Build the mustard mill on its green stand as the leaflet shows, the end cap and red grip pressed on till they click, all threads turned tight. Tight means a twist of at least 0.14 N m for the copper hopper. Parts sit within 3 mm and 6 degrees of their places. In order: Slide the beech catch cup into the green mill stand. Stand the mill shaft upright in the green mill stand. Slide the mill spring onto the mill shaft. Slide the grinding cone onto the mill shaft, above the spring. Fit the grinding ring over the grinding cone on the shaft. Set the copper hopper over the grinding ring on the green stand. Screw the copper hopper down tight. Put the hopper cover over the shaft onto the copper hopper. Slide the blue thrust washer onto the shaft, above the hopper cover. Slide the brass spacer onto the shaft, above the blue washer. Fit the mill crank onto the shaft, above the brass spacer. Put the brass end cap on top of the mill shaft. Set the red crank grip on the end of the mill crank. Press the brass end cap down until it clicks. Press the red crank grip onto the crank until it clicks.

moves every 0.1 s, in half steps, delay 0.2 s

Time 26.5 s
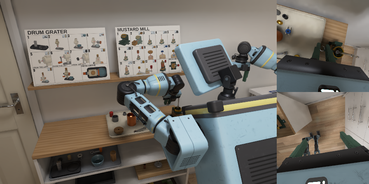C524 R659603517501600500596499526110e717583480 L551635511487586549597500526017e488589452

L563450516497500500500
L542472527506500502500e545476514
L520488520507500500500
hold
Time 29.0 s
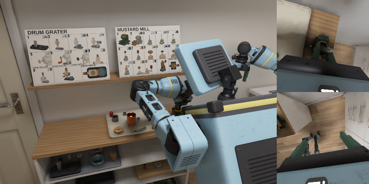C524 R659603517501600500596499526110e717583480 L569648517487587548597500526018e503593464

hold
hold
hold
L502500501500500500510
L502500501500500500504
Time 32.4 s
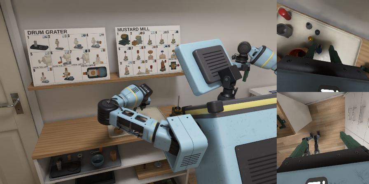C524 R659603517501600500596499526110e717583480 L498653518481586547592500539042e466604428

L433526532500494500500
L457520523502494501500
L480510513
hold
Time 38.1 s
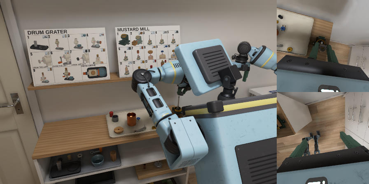C524 R659603517501600500596499526110e717583480 L571619512488586549597499526028e505576458

hold
L492504517498500499500
L489512531497502500500
L489522527
L496530512
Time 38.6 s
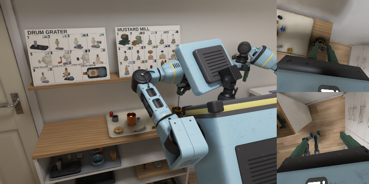C524 R659603517501600500596499526110e717583480 L570620514488587548597499526028e505577458

L498546503
L499560502
L500568500e497526510
L500570500e496526509
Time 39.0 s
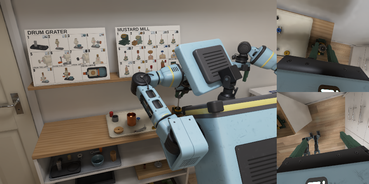C524 R659603517501600500596499526110e717583480 L569628517488587548597500525028e504582460

L501558498e498524509
L500544500
L500534500
L501526498
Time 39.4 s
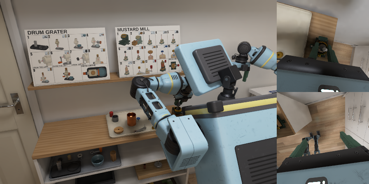C524 R659603517501600500596499526110e717583480 L569642517488587548597500525028e504587462

L500514500
hold
L500502500
hold
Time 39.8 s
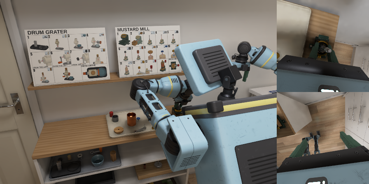C524 R659603517501600500596499526110e717583480 L569647517488587548597500525028e503590463

L500502500498500499530
hold
hold
hold
hold
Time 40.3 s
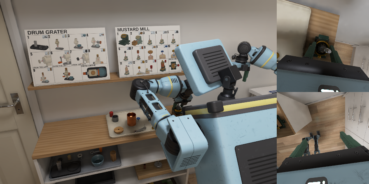C524 R659603517501600500596499526110e717583480 L569647517488587547597500525052e503591463

hold
L504486488
L504474475
L493468460
L475470451
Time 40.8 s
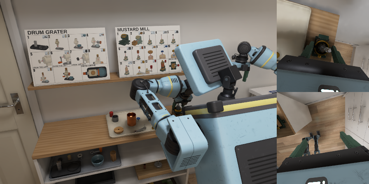C524 R659603517501600500596499526110e717583480 L569646516488587547597499525058e503590463

L441478452
L412488458500498500500e419496438
L393494471498488499500e421500432
L387496487497476500500
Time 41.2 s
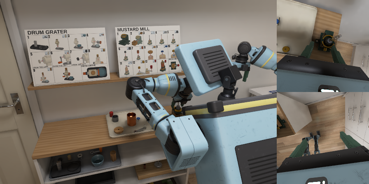C524 R659603517501600500596499526110e717583480 L563639506488587548597500525058e495587457

L386496498499466502500
L384498507502458501500
L382500516508452506500
L381502520514450511500e479504471
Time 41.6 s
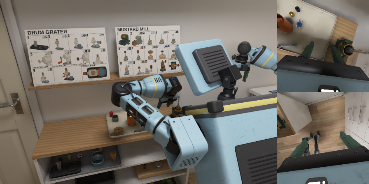C524 R659603517501600500596499526110e717583480 L538638503481587545592500540058e480588443

L382502523521446521500
L382504523525444529500
L382512523526442535500
L383518521522440537500
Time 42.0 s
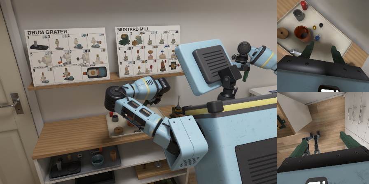C524 R659603517501600500596499526110e717583480 L512639507457580542570500572058e474590437

L388528515513438530500e519516535
L396540508505436514500
L407552500500434487500
L420562492500436467500
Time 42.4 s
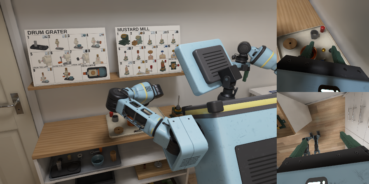C524 R659603517501600500596499526110e717583480 L486643511424561524531500595058e476594442

L448552493502448464500
L475534493503466470500
L492514497503484482500
hold
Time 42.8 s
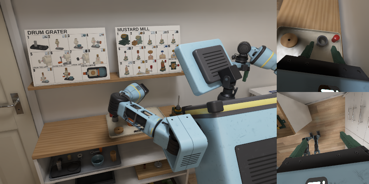C524 R659603517501600500596499526110e717583480 L469655510433573489485500599058e477602445

hold
hold
hold
L487514497500498500500
L474528495501498498500
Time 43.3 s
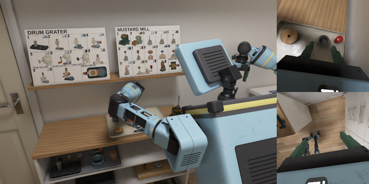C524 R659603517501600500596499526110e717583480 L468656510440579486478500597058e477604445

L468530493
L469524494
L482514497
L496504499
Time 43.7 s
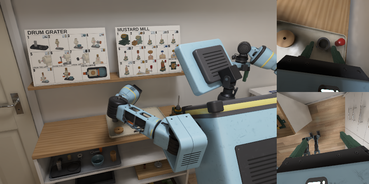C524 R659603517501600500596499526110e717583480 L463661509441579486477500597058e475606443

hold
hold
L500500500500500500479
hold
hold
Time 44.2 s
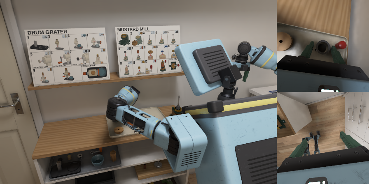C524 R659603517501600500596499526110e717583480 L461663509440579486477500597058e474607442

hold
hold
L500500500500500500493
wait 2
L502478501500506507500e500484500
L508452503499516514500e501472496
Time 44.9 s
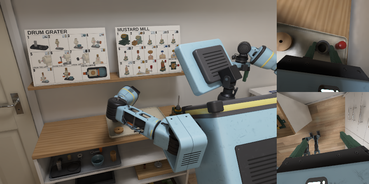C524 R659603517501600500596499526110e717583480 L461663509440579486477500597043e474607442

L530428507497538530500e500460490
L556414510497560543500
L575412507501566541500
L584422502504564531500
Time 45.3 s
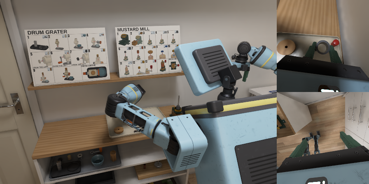C524 R659603517501600500596499526110e717583480 L465651510426568500499499600043e474602441

L591432496503560515500
L597436491500558503500e493464467
L601442489496558495500e492464464
L607448489493556490500e496468469
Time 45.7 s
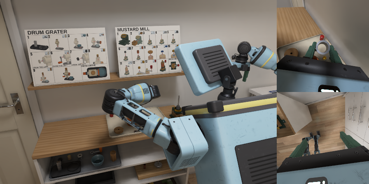C524 R659603517501600500596499526110e717583480 L484634510424553539546500589043e472593435

L610454488485554486500
L613458488481554485500e500490493
L616462490481554485500e505496506
L619468493480554487500e511498521
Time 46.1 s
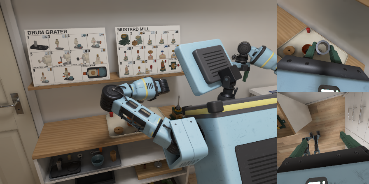C524 R659603517501600500596499526110e717583480 L508623506451561562579501562043e472586429

L622472495479552491500e522494537
L622478498482552494500
L623484504486550495500
L624490509490550497500
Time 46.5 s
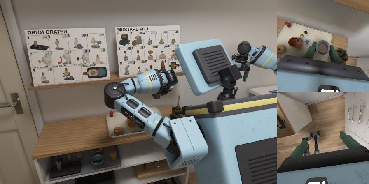C524 R659603517501600500596499526110e717583480 L534616504482573565597501526043e474584433

L622496515493548500500
L614502519496544499500e548496552
L588506520497536498500e540502540
L559508515497524498500e527506528
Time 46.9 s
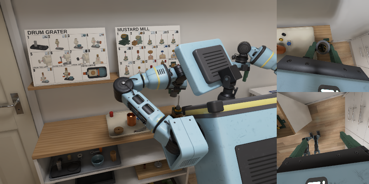C524 R659603517501600500596499526110e717583480 L561615506506578562599501489043e484582445

L528504509498512499500
L508500503
hold
hold
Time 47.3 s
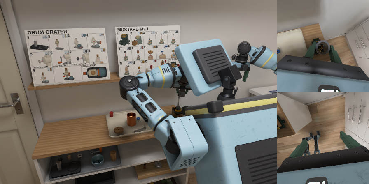C524 R659603517501600500596499526110e717583480 L572616509516579560597501474043e491583451

hold
L494500518
L489502534
L489510537
L491520531
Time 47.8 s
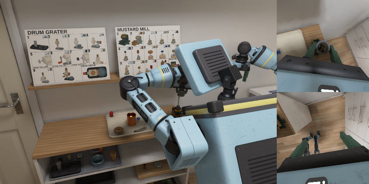C524 R659603517501600500596499526110e717583480 L571616511516579560597500474043e491583451

L495530519
L499540504
L500554500
L500566500e489528504
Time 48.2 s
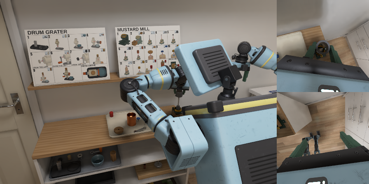C524 R659603517501600500596499526110e717583480 L570622517516579559597500474043e491587453

L500570500e494526505
L500568500
L500554500
L500540497
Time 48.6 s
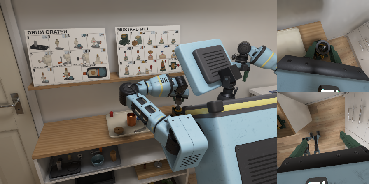C524 R659603517501600500596499526110e717583480 L570636517516579560597500474043e489593455

L500532497
L500524500
L500522500
L501518506
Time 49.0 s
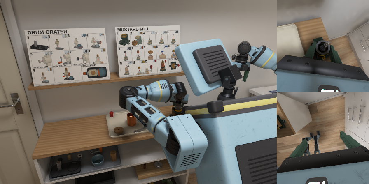C524 R659602517501600500596499526110e717583480 L570644516516578560597500474043e489598456

hold
hold
L501514506496498499500
L501510506496494499500
L501506506497490500500
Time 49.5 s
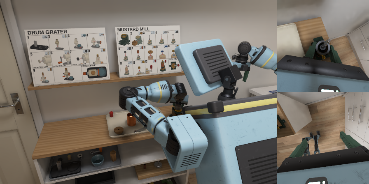C524 R659603516501600500596499526110e717583480 L569644516516578561597501474043e488599456

L501504506499490502500
L501504506
hold
hold
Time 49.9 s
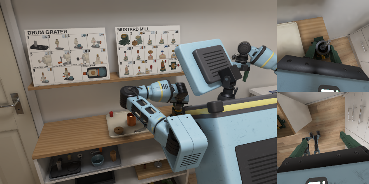C524 R659603517501600500596499526110e717583480 L569644516513579561598501479043e490598457

L501504506498502499500
L501504506498506499500
L502504504500508500500
L502504504500510500500
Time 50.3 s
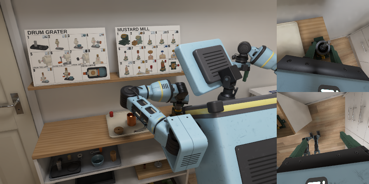C524 R659603517501600500596499526110e717583480 L569644516513579560598500478043e490598457

L502504504500510500500
L502504504500510500500
L502504504500510500500
L501504506500510500500
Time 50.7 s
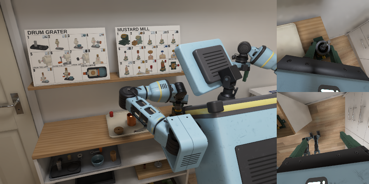C524 R659603517501600500596499526110e717583480 L569644516517579559596501472043e488598456

hold
hold
L501504506501498498500
L500504507501494498500
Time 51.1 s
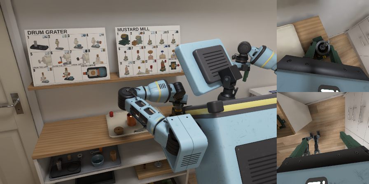C524 R659603517501600500596499526110e717583480 L570644516520579558595500467043e487599455

L501504506502490501500
L501504506502490501500
L501504506500490500500
L501504506500490500500
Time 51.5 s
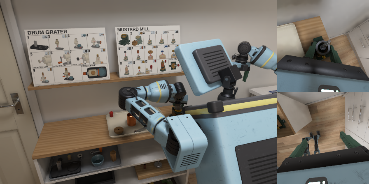C524 R659603517501600500596499526110e717583480 L569644516517579559596501472043e488599455

L501504506500490500500
L501504506500490500500
L501504506500490500500
L499504504498490499500
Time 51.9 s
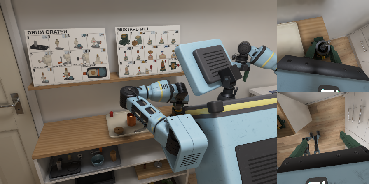C524 R659603517501600500596499526110e717583480 L569644516513579560598501479043e489598456

L500504503498490499500
L500506503498490499500
hold
hold
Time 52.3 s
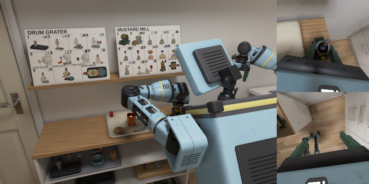C524 R659603517501600500596499526110e717583480 L569644516509578561599500485043e491598458

L502506501497500500500
L502506501497506500500
L502506501498510499500
L502506501498510499500
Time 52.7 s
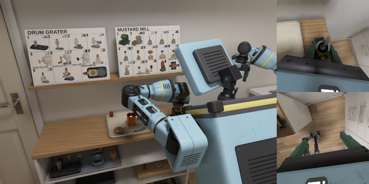C524 R659603517501600500596499526110e717583480 L569644517508578561599501486043e492598458

L502506501497510500500
L500506500497510500500
L500506500498510499500
L502506501498510499500
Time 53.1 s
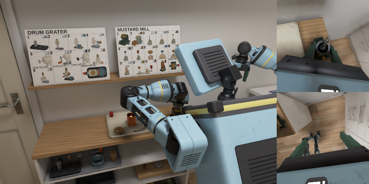C524 R659603517501600500596499526110e717583480 L569644517513579560598501478043e490598457

L502506501498510499500
L502508501498508499500e494500495
L500508500497508500500
L500508500497510500500
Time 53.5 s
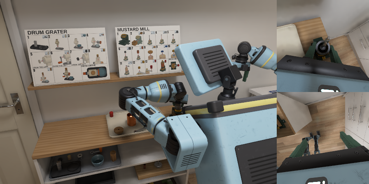C524 R659603517501600500596499526110e717583480 L570644517518578560596500471043e488599456

L502508501498510499500
L502508501497510500500
L502506501498510499500
L502506501498508499500
